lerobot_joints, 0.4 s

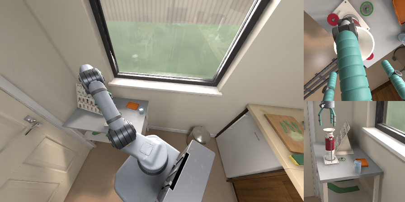R joints -10 27 47 71 -20 72 -66, 650 -103 327, 0 1 -100, 48 -87 -1, 118. Torso joints 937. Base. Camera -14 106 989, 40 -54 -75, -80 -60 0
{"j1.pos": -10.3, "j2.pos": 27.2, "j3.pos": 47.5, "j4.pos": 71.3, "j5.pos": -19.7, "j6.pos": 72.3, "j7.pos": -66.1, "grip.pos": 92, "t1.pos": 937.3, "forward.pos": 0.0, "left.pos": 0.0, "turn_left.pos": 0.0}

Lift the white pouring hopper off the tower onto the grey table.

{"j1.pos": -13.4, "j2.pos": 31.6, "j3.pos": 52.6, "j4.pos": 71.3, "j5.pos": -17.5, "j6.pos": 65.9, "j7.pos": -65.4, "grip.pos": 92, "t1.pos": 937.3, "forward.pos": 0.0, "left.pos": -0.1, "turn_left.pos": 0.0}
